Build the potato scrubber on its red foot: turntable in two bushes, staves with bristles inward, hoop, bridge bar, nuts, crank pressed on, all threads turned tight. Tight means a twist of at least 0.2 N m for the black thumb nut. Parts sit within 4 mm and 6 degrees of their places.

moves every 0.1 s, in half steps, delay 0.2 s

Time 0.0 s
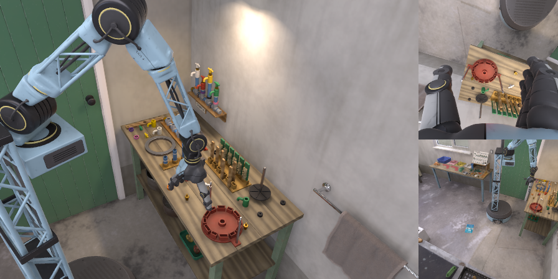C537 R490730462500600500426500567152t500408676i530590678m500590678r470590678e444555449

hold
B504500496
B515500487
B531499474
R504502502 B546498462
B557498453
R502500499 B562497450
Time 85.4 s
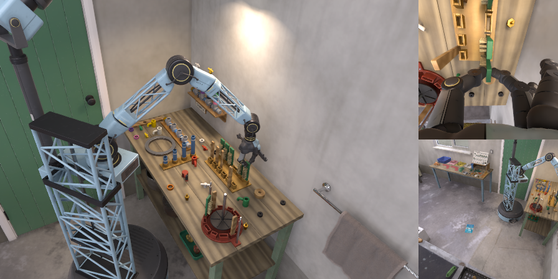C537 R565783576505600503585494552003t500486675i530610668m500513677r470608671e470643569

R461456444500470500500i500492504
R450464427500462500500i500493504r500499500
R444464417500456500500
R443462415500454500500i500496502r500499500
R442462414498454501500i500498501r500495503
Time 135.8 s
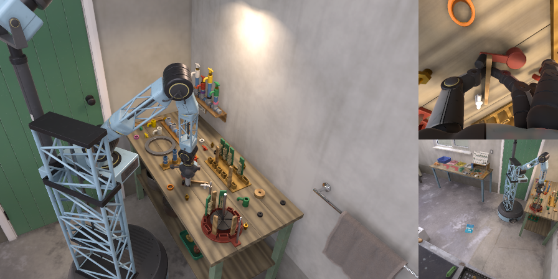C537 R482817571501597523503477597006t500485676i530613667m500514678r470610669e472638527

R494472502493498500500i500503498r500504497
R491468504493498500500t500502499i500505496m500495498r500506495
R489464505490498499500i500503498m500496498r500506495
R484460501491498501500i500504497r500506495
R480456506488498500500t500502500i500502498r500507494
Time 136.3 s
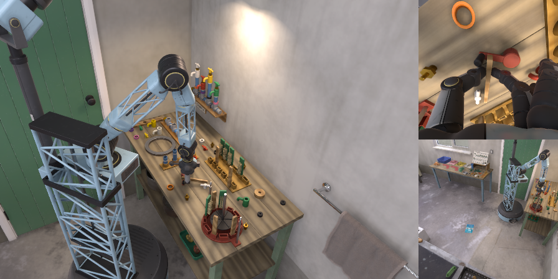C537 R480812571501598519502481598006t500484676i530612667m500514678r470612668e465631536

R474454505488500500500i500502498m500496499r500508494
R470454505490500499500
R464458504491500501500
R462462501493500500500i500501499r500504497
R460466504494500502500i500501499
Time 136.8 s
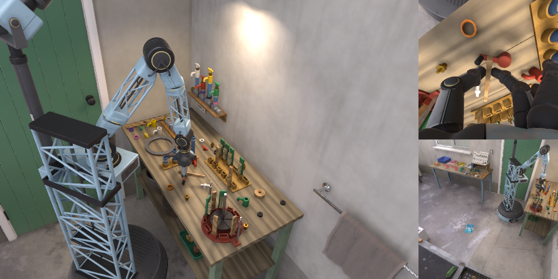C537 R475801572501599511501489599007t500484676i530615665m500515678r470616664e448620553

R454470503496500500500
R459468503i500501499
R468464502
R487456501
R503454501
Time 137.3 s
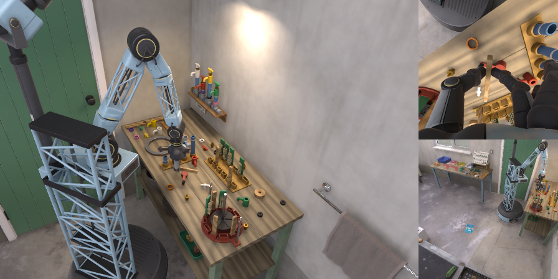C537 R465792572500600507502493600007t500484676i530616664m500515679r470619662e432612559

R514454500
R518460498
R514472500
R508486502
Re494500509
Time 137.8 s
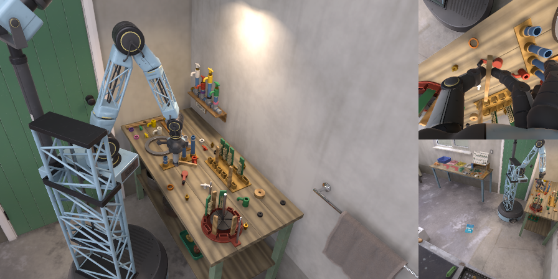C537 R465781572500600507502493600007t500484676i530616663m500515679r470619662e419607557

R502498499
hold
hold
hold
hold
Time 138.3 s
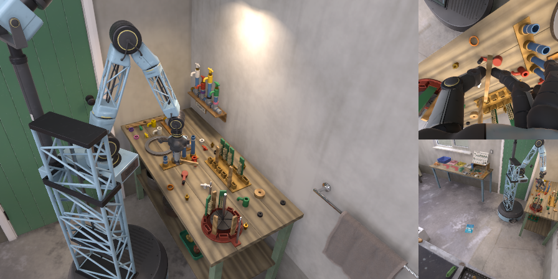C537 R466779573500600506502494600007t500484676i530616663m500515679r470619662e417606558

R519508500499492506500t500503499m500494498
R539516498498486511500t500504498i500497503m500493497r500499500
R562526500498478518500i500496504r500498502
R569530500497476521500i500494505m500492497r500497502
R574532500495472522500
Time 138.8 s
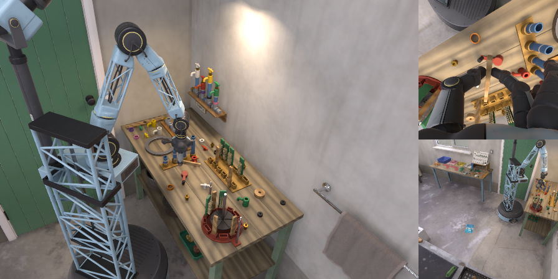C537 R471781572495600505495495600006t500484676i530616664m500514678r470617664e421608560

R575534502494472520500i500498501r500499501
R577534500491472520500t500504499i500499501r500496503
R574532500491472520500i500498501
R574532500491472520500i500498501r500498501
R574532500490472518500i500501499r500499500
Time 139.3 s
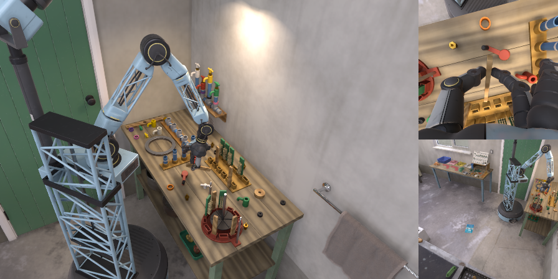C537 R489789572476597496472497596006t500484676i530611668m500514678r470613667e444622568

R573534503489474517500i500499500r500499501
R570532505489474517500i500497501r500496502e560576545
R554528506492480513500e544562536
R538520507i500497502r500500499
R524510508499496498500r500498501
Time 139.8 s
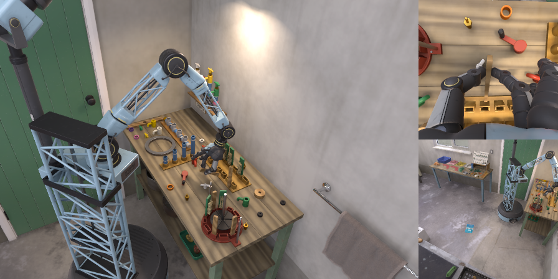C537 R507797572462591481451498587006t500484676i530607670m500514678r470609669e462640577

R521500510503498493500
R519488514505500490500
R519478511507500486500
R519474511510500482500
R519476511511500481500
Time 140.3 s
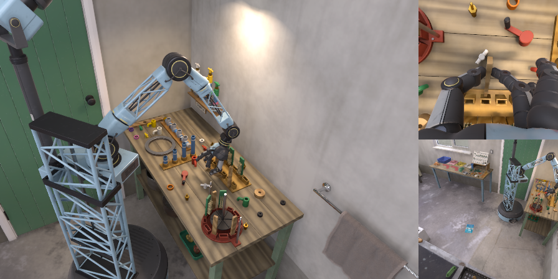C537 R514798575466592481449499586006t500484676i530605671m500514678r470606671e466645580

R520476513515500479500
R520478513515500476500
R519482511514500477500
R515484509511500481500
R510490505508500487500
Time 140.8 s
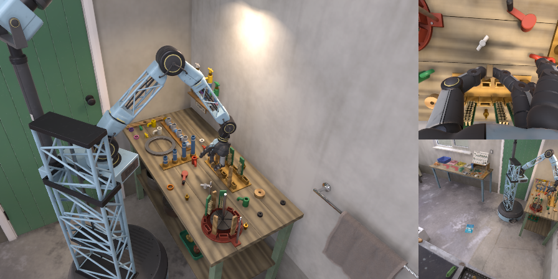C537 R519793578483598491448499585006t500484676i530605671m500514678r470606671e459635574

hold
hold
hold
R500500500
hold
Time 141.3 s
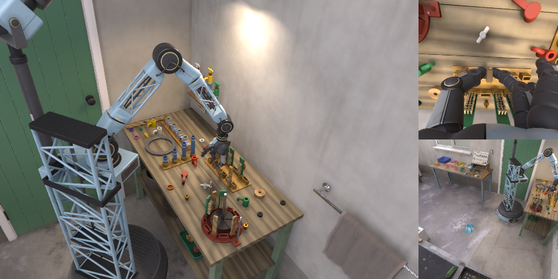C537 R521791579490599496448499585006t500484676i530605671m500514678r470606671e457631571

hold
R500480500t500509496i500502499m500487494r500501499
R499458498t500515493i500500499m500477489r500499500
R497436492500504500500t500519491i500496502m500471485r500496502
R495432477499510503500i500494503r500493504
R492434451497520507500i500493504e468470480
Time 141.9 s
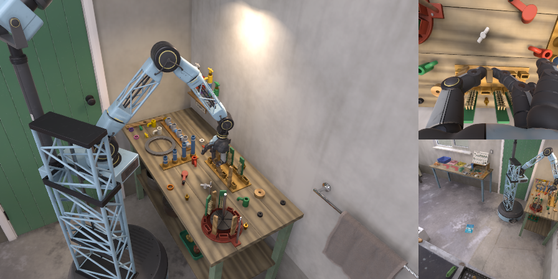C537 R521786579490599496448498585004t500485676i530605671m500513678r470605671e455629570

R486440423495530510500i500493503r500493503
R482444409496538512500r500495502
R483442404497540514500
R491440401497542514500
R502438403495542515500i500499501r500499501
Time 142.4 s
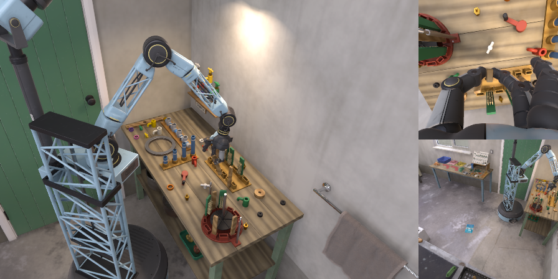C537 R518770563483598497469498595004t500485675i530596675m500512678r470596675e447622563

R515440405496544517500
R530438407499544517500
R545438411501544516500
R557440418503542515500
R564444423503542515500
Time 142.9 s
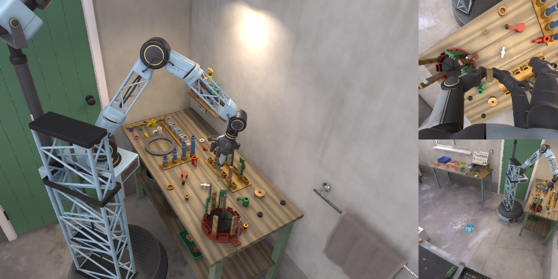C537 R520754540471595504506497600004t500485675i530595676m500512678r470595676e447619553

R570452428504540514500
R564476437503536512500e564548473
R553506449504528509500
R536546467502520506500
R522580479502512503500
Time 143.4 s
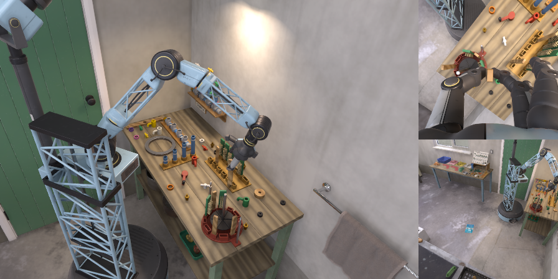C537 R535743522464591518540498592004t500485675i530595676m500512678r470595676e461628545

R509604492
R503612498
R498612501499500498500
R498604501e538546507
R500582500
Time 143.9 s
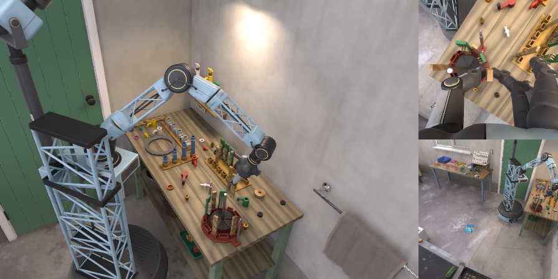C537 R539765518463590522547498588004t500485675i530595676m500512678r470595676e474640541

R500556500
R500526500
R499510498
hold
hold
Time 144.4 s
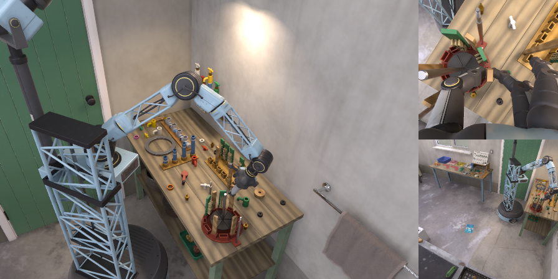C537 R539781518463590522547498588004t500485675i530595676m500512678r470595676e480649542

hold
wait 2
R500504500501500502500
R499510498505502504500
R499516498505502504500
R501516497
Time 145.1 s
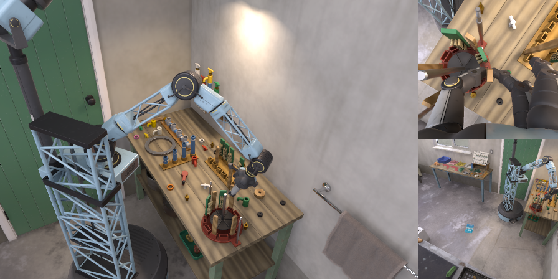C537 R539781518463590522547498588004t500485675i530595676m500512678r470595676e481649542

R500508500
hold
hold
hold
hold
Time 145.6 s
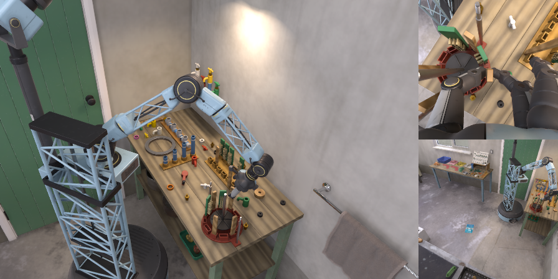C537 R539784518462589524548497588004t500485675i530595676m500512678r470595676e483651540

R500502500
R500508500
R500512500
R498512501
R498510501
R500500500
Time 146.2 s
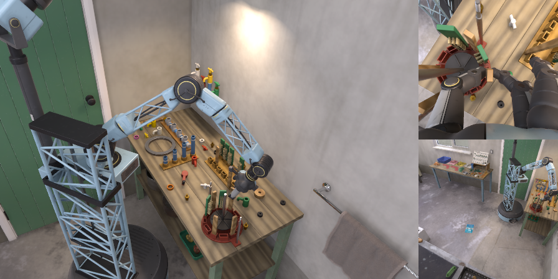C537 R539785518462589524548497588004t500485675i530595676m500512678r470595676e483652540

R500498500
hold
hold
hold
hold
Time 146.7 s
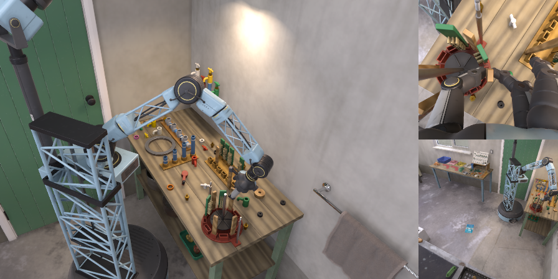C537 R539785518462589524548496588003t500486675i530595676m500513678r470595676e483652540

hold
R497498499
R496498500
hold
R498500501
R500506500
R500510500
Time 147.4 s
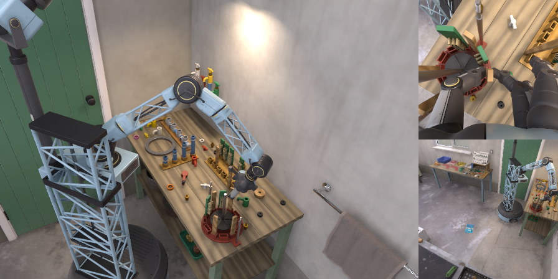C537 R539785518462589524548496588003t500486675i530595676m500513678r470595676e483651540

R500500500
hold
hold
hold
hold
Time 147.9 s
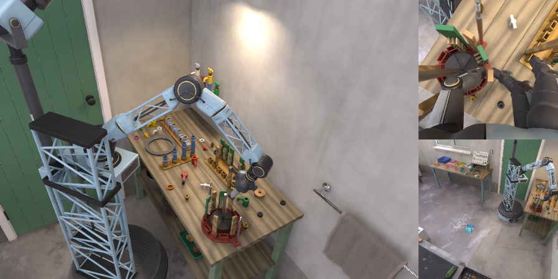C537 R539785518462589524548496588003t500486675i530595676m500513678r470595676e483652540

hold
R501496502
R502494503
R502494503
hold
R500498500
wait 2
